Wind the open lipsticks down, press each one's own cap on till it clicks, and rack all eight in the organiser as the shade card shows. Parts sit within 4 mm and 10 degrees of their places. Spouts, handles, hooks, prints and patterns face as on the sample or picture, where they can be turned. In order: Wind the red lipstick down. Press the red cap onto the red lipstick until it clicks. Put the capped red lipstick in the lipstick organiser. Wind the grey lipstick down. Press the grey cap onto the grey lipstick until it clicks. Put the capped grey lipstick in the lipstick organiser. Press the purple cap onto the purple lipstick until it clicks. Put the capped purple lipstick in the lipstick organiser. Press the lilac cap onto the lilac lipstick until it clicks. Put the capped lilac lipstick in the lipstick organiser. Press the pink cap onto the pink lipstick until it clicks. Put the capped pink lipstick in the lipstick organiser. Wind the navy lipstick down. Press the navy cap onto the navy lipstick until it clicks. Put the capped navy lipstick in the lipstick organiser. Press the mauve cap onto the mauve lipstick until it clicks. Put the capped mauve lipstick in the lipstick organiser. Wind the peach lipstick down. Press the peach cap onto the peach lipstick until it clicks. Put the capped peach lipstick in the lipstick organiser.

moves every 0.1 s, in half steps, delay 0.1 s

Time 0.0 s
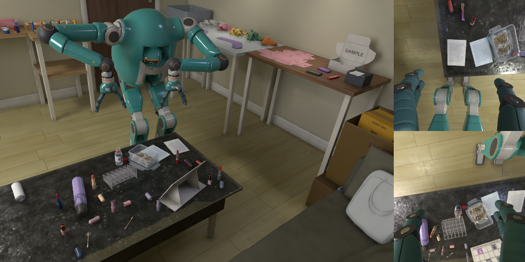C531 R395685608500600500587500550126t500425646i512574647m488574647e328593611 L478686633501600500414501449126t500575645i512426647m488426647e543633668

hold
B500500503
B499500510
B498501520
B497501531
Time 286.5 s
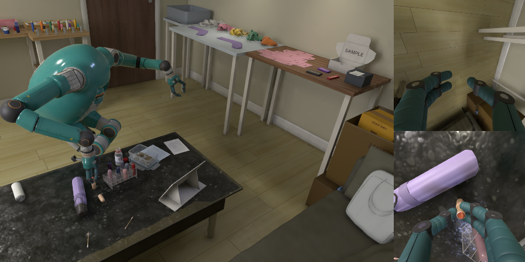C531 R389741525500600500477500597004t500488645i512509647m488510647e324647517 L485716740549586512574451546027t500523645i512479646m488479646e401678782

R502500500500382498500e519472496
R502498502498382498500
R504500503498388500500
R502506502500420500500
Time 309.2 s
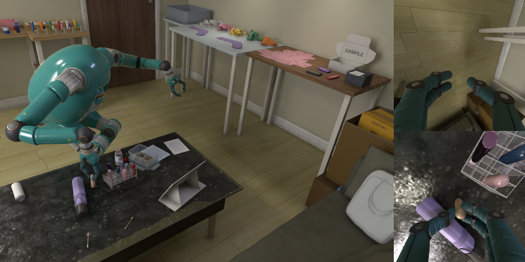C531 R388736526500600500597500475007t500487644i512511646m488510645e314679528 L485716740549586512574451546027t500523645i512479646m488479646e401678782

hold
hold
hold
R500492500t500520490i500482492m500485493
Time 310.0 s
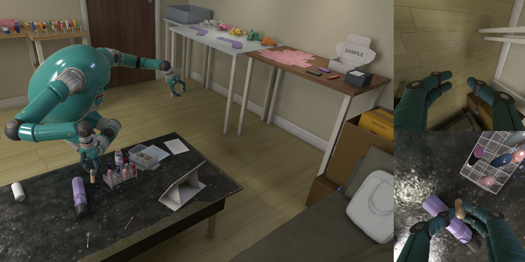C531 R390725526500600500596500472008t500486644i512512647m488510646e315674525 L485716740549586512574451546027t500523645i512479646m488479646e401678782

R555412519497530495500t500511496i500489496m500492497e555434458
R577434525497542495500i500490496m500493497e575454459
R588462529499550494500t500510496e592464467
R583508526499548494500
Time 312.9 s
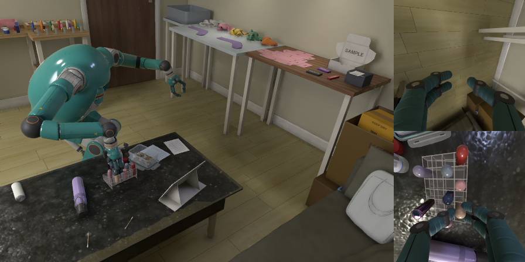C531 R414735534506600497570494429009t500485645i512512647m488510646e341665515 L485716740549586512574451546027t500523645i512479646m488479646e401678782

Rt500498500i500502500m500502500
Rt500497500i500503500m500503500
R500498500t500496500i500504500m500505500
R500492500t500493500i500509499m500510500
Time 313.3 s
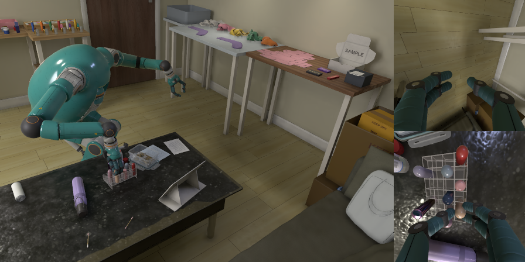C531 R414735534506600497570494429015t500482645i512515647m488513646e341665515 L485716740549586512574451546027t500523645i512479646m488479646e401678782

R500482500t500496500i500507499
R500460500i500504500
R505438497498502498500
R520424479488508488500t500499500
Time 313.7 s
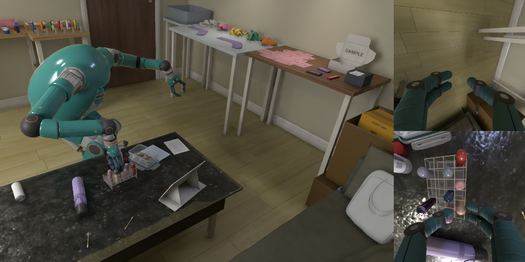C531 R415728534507600497570493429027t500478645i512522646m488522646e340662515 L485716740549586512574451546027t500523645i512479646m488479646e401678782

R536418462478514477500
R549424448471518470500
R559434438466520463500
R564446435465520459500
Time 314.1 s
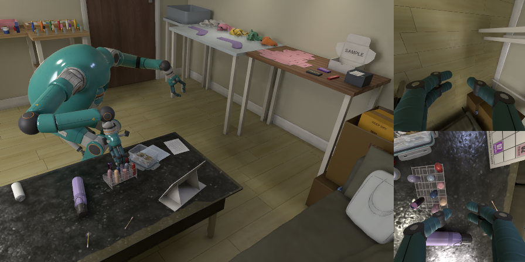C531 R424711525524595478558468425028t500477645i512522647m488522646e340660515 L485716740549586512574451546027t500523645i512479646m488479646e401678782

R561458438469520459500
R546472452478514467500
R528484469486508479500
R513494486492504488500
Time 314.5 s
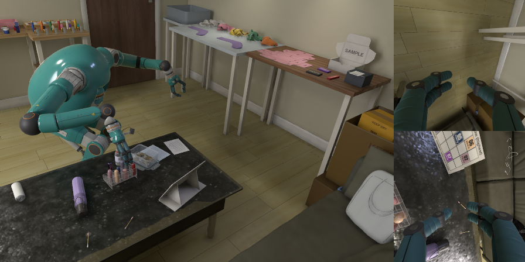C531 R436702513543579457537441429028t500477645i512522647m488522646e340662515 L485716740549586512574451546027t500523645i512479646m488479646e401678782

hold
R500500500
hold
hold
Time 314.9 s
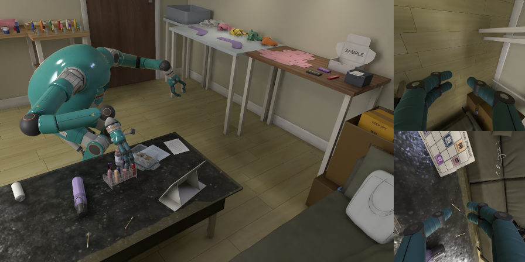C531 R437701512546577455535438430028t500477645i512522647m488522646e340662515 L485716740549586512574451546027t500523645i512479646m488479646e401678782

hold
hold
hold
hold
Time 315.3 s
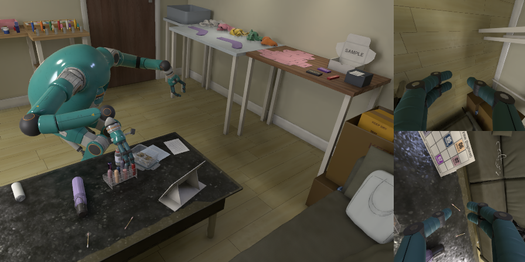C531 R437701512546577455535438430028t500477645i512522647m488522646e340662515 L485716740549586512574451546027t500523645i512479646m488479646e401678782

hold
hold
hold
hold
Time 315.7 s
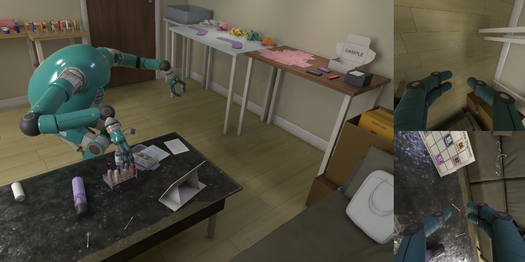C531 R437701512545577455535438430028t500477645i512522647m488522646e340662515 L485716740549586512574451546027t500523645i512479646m488479646e401678782

done
